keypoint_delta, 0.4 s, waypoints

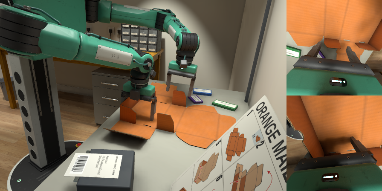R -10 397 747, -2 100 0, 93 2 -38, 107. L 163 343 868, -7 100 2, -92 -7 37, 86. Base. Camera 1213, 1 39 92, 100 -3 0

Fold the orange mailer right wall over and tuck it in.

R504518498492492503483506507 L503505498501500501501499501 B500500500
